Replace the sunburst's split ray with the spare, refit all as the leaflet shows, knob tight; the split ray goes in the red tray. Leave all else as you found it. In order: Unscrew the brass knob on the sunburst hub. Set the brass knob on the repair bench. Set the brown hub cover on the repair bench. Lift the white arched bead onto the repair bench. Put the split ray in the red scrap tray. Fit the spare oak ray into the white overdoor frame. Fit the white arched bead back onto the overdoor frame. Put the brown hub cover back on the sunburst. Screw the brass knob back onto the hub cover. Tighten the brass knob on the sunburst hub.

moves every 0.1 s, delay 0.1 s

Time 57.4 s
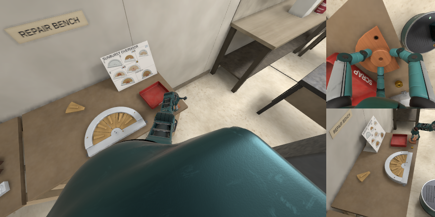C560 R513716375500600501454501411052t500466652i530517652m470517652e496626302 E463561

Rt500496500i503502500m497502500
Rt500497500
hold
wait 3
R500496500t500495500i504503500m495503500
R500491499500501500500t500489500i509505500m488507500
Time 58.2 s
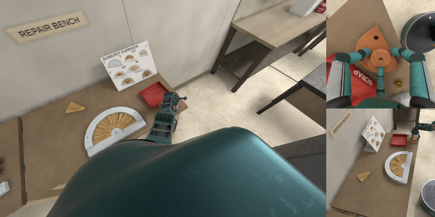C560 R513716375500600501454501411058t500463652i532519652m467519652e496627302 E463561

R497484495500503500500t500490500m491505500
R493478487500506500500i506503500m495503500
R489472478500510500500
R486468471499514500500t500499500
R482465465499517500500
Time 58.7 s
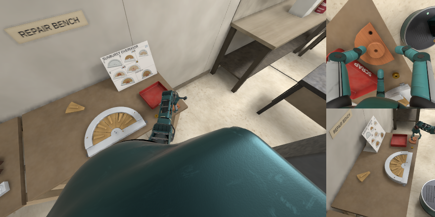C560 R510705369500600501444501417079t500452652i541524652m458524652e491638287 E463561

R480464461499519500500
R479465459499520500500
R480467459499521500500
R481470462499519500500
R483474467499516500500
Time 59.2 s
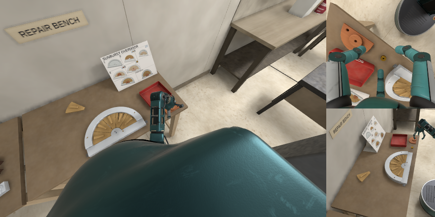C560 R501688350501600501421501439080t500452652i541524652m458524652e487644274 E463561

R488481476498513500500
R492487484498509501500
R496494492
R498498498499501500500
hold
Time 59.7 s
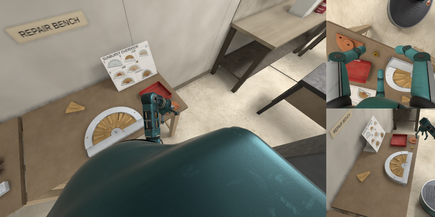C560 R495678338500600501410500456080t500452652i541524652m458524652e485646269 E463561

R500500500
hold
hold
B502500502
B510500510
B522500523
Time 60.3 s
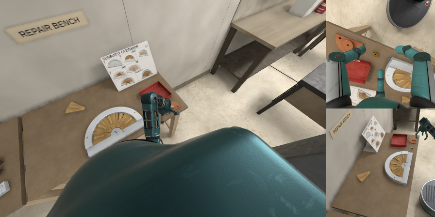C560 R495678338500600500410500456080t500452652i541524652m458524652e484646270 E463561

B534501535
R495502504 B545502546
B554503555
B560503560
B564504564
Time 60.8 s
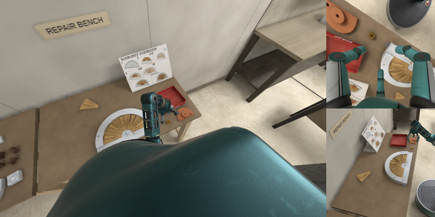C560 R494678338500600500410500456080t500452652i541524652m458524652e484646269 E463561

B566504566
B565504565
B561503560
B555503555
B548502548
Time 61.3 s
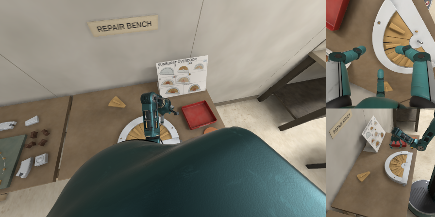C561 R495679338500600500410500456080t500452652i541524652m458524652e482646270 E463560

B538502539
B526501526
B514501513
R504498497
R504499498
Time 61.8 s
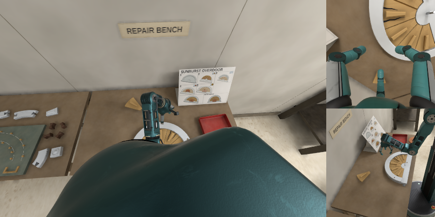C561 R495679338501600500410501456080t500452652i541524652m458524652e485646269 E463560

hold
R500500500
hold
hold
hold
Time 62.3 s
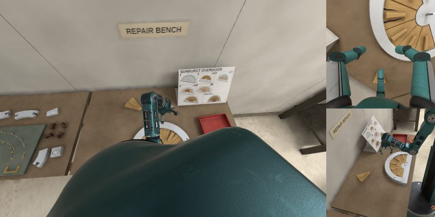C560 R495678338500600500410500456080t500452652i541524652m458524652e485646269 E463561

hold
hold
R500502500
R499508500e500508500
R499515500e500516500
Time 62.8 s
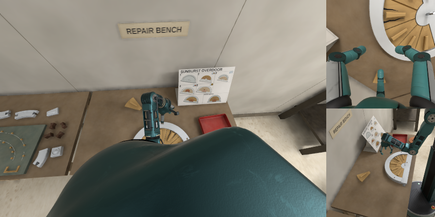C560 R494679338500600500410500456080t500452652i541524652m458524652e484647270 E463560

R500522500e500521500
R501527500e500522498
R501525500e500522499
R500521500e500521500
R499520500e500521500
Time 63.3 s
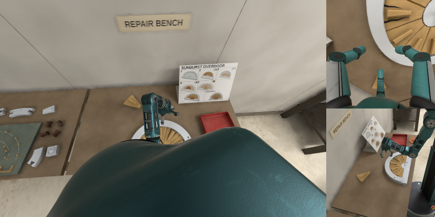C560 R495680338500600500410500456080t500452652i541524652m458524652e484647269 E463561

R499520500e500521500
R500521500e500521500
R500519500e500521500
R500514500e500520502
R500507500e500512502
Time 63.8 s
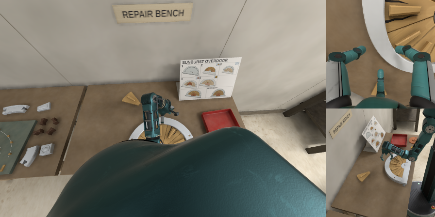C560 R495680338500600500410500456080t500452652i541524652m458524652e484647269 E463561

hold
hold
hold
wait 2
R500500500
hold
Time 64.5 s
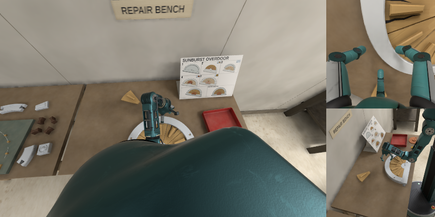C560 R495678338500600500410500456080t500452652i541524652m458524652e484646269 E463561

hold
R501502500
R502504499
R502507498
R502509498
R502511498500501500500
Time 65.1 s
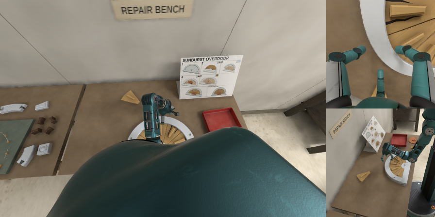C560 R495681337500600500410500456080t500452652i541524652m458524652e485646268 E463561

R502512499
R501513499
R500512500t500503500i498499500m502499500
R500509500t500505500i496498500m504498500
R500506500t500505500i496498500
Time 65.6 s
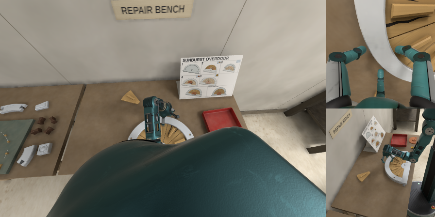C560 R496687337500600500410500457076t500455652i540523652m460523652e485647266 E463561

Rt500505500i496498500m504498500
Rt500505500i496498500m504498500
Rt500505500i496498500m504498500
Rt500505500i496498500m504498500
R500501500t500499500i499500500m504498500
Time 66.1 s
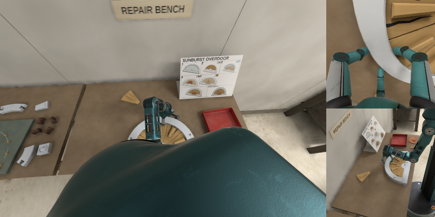C560 R496688337500600500410500457064t500461653i537521653m466520652e485647266 E463561

Rm504498500
Rt500505499i494497499m504498499
Rt500512497i486492496m512493496
Rt500518495i478488493m520489493
Rt500516495i477487492m520489493
Rm518490494
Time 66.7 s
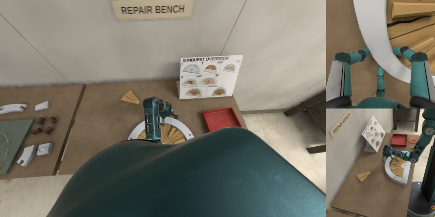C560 R496688337500600500410500457057t500466651i536521652m470517651e485647266 E463561

Rt500512496i477487493m516491494
Ri477487493m516492494
Rm516492494
R500500499i477487493m516493494
R500497499i477487493m516493495
R500493498i477487493m516494495
R500487498m516494495
R500482498m516495495
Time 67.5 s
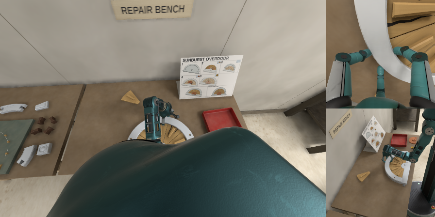C560 R496686337500600500410500457056t500467651i537521652m471517651e485647266 E463561

R499479498i475487492m516495495
R496478500500499500500t500509498i475487492m515496495
R491479501499497500500t500508498i475487491m515497495
R486482501499496501500i475487491m515498495
R479489501499495501500i474487491m515499495
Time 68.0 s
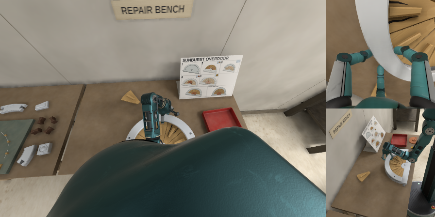C560 R493676337500600500411501455053t500470650i538522653m473515651e484646270 E463561

R474494500499494500500i474487491m515499495
R468497500499493500500t501507498i474487491m515500495
R464498501499492501500t501507498i474487491m515501496
R460500501498490501500t501506498i474487491m515501496
R456500500498489500500t501506498i474487491m515501496
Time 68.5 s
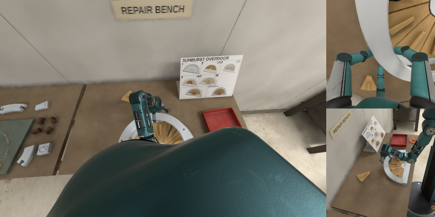C560 R477673338500600499417500444053t500470650i538522653m473515650e478645271 E463561

R453499500499489500500t501506498i474487491m515502496
R451499501499488501500t501506498i474487491m515502496
R449500501498488501500t501505499i474487491m515503496
R448499500498488501500t501505499i474487491m515503497
R447499500499487501500t501505499i474487491m515503497
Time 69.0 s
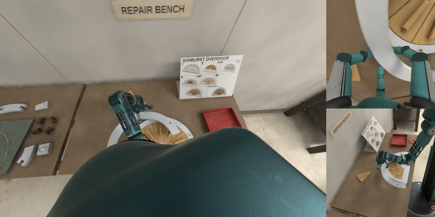C560 R454674338501600498430499429053t500470651i538522653m473515650e470643274 E463561

R447499501499487501500t501506499i474487491m515503497
R448499501498488500500t501506498i474487490m515502496
R449499500498488500500t501505498i474487491m515502496
R451502500499488501500t501505498i474487491m515502496
R452505501499488501500t501505498i474487490m515502496
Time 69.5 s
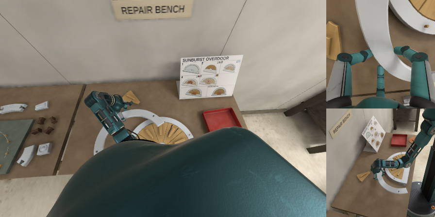C560 R423674338502600495451497413054t500470651i538522653m473515651e454635279 E463561

R456510501499489500500t501505498i474487490m515502496
R459514500499490500500t501505499i473487491m515502497
R463518500499491500500t501505499i474487491m515502496
R467520500499492500500t501505499i473487491m515502496
R473520501500494501500t501505499i473488491m515502496
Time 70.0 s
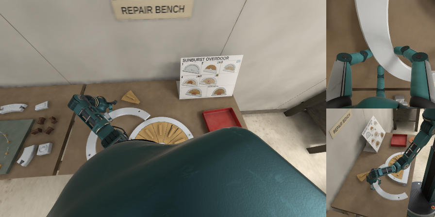C560 R401681338503600494468496405054t500469651i538522653m473516651e442626283 E463561

R479517501500495501500t501505499i473488491m515502497
R486513501t501505498i473488490m515502496
R491508500500498500500t501505498i473488490m515502496
R496504500t501505498i473488490m515502496
Rt501505499i473488491m515502497
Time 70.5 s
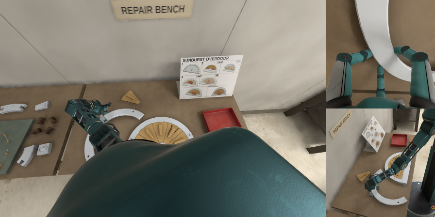C560 R392689339503600494474495403054t500470651i538522652m473515651e437621284 E463561

R501499500499500500500t501505499i473488491m515502496
Rt501505499i473488491m515502496
Rt501505498i473488490m515502496
Rt501505498i473488490m515502496
Rt501505499i473488491m515502497
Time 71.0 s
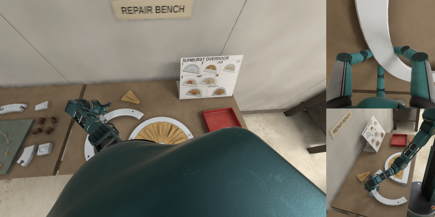C560 R391689339503600494475495403054t500469651i538522652m473515651e436620284 E463561

Rt501505499i473488490m515502496
Rt501505499i473488491m515502496
Rt501505498i473488490m515502496
Rt501505498i473488490m515502496
Rt501505499i473488491m515502497
